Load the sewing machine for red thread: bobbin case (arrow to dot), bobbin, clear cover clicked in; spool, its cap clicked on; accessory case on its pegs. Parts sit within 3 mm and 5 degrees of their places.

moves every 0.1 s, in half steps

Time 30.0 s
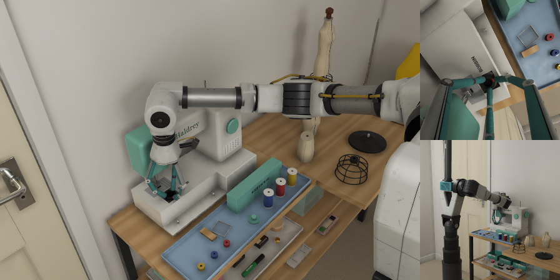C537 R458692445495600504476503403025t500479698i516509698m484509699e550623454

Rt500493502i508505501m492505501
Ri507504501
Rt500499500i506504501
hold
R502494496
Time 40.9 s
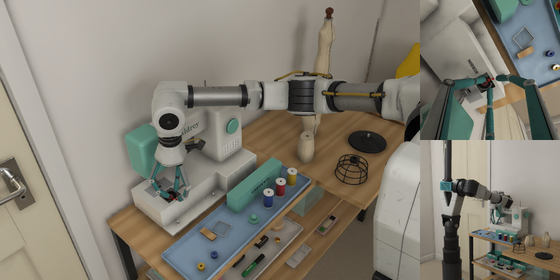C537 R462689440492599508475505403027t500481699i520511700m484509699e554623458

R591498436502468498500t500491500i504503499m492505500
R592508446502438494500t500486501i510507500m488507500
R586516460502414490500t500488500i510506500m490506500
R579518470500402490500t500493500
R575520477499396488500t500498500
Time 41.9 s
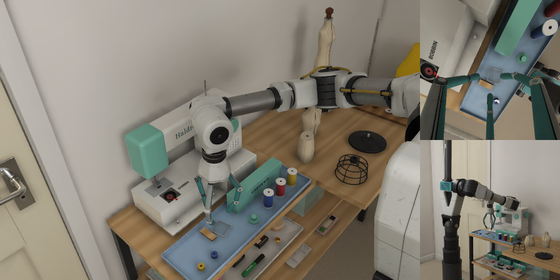C537 R491696427497600501572503431057t500465699i530517699m470517699e572624467

R510552496498450494500
R502544498500470496500
R500528498500486498500
R500516498
hold
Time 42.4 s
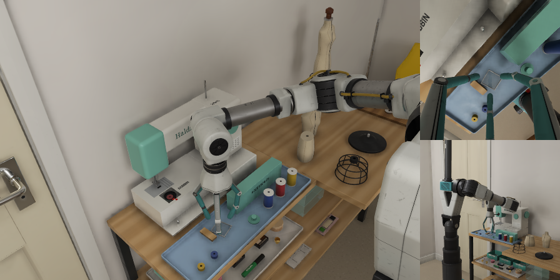C537 R493704427500600500586500449057t500465699i530517699m470517699e572626466

hold
hold
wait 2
R502510496
R502522496
R502528498
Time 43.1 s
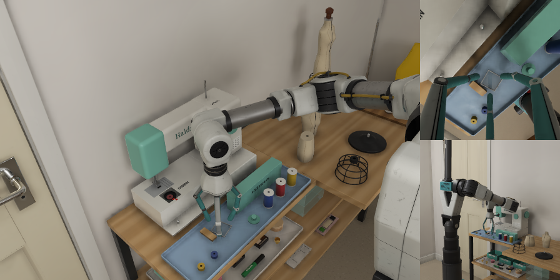C537 R493706427500600500586500449057t500465699i530517699m470517699e573627466

R500524498
hold
Rt500503500i498499500m502499500
Rt500505500i496498500m504497500
Rt500505500
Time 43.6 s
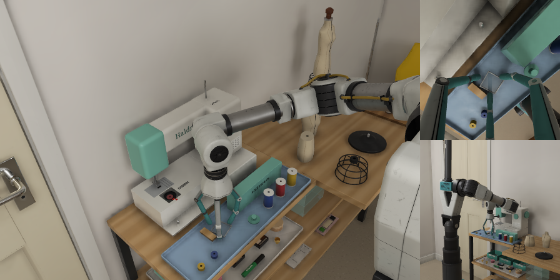C537 R493709427500600500586500449050t500469699i528516699m473515699e573628466

Rt500505500i496497500m504497500
Rt500504500i496497500m504498500
Rt500503499i495498499m505498499
Rt500507498i489494497m512494497
Rt500508498i487494497m513494497
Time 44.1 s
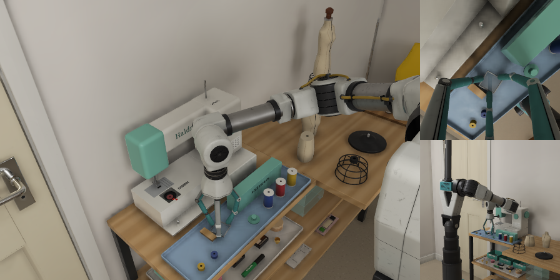C537 R493709427500600500586500449039t500477698i526512699m475511699e573628466

Rt500507499i487494497m514494497
Rt500505499i485494496m515495496
R500492498500498500500i484494496
R500480498i485495497
R500464498500482500500t500504499i486495497m513495497
R500452498500456500500t500491503i497503501m503504501
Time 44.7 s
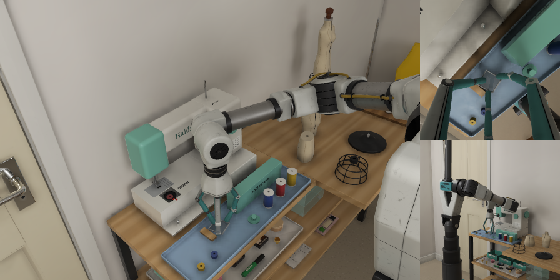C537 R493706427500600500588500453035t500483697i525510699m475509699e573627466

R500446498502428502500i496504501m503505501
R500452498502422502500i496504500m504505500
R500468498502442500500t500499500i495502499
Ri495501499m505501499
Ri494500499
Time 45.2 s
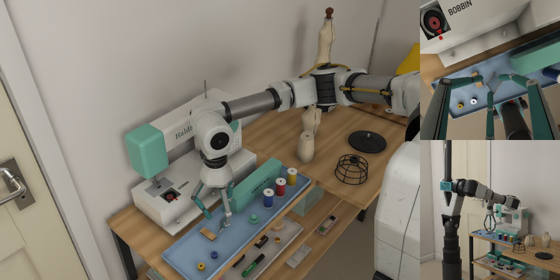C537 R493699427499600500599501490043t500474700i525515700m475515700e572622468

R500496498500498500500i494499499m506499499
Ri493498498
Rm507498498
R500498498500500500500i492498498
Ri492498498m508497498
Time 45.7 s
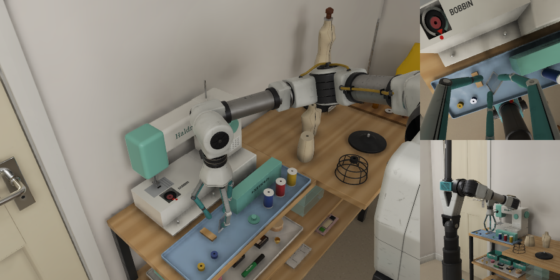C537 R493699427499600500600501490043t500474700i525514700m475515700e572622468

Rm509497498
R502500496i491497498
R508502492m510498498
R517506487i490497498m511498498
R525508485500500498500m511497497
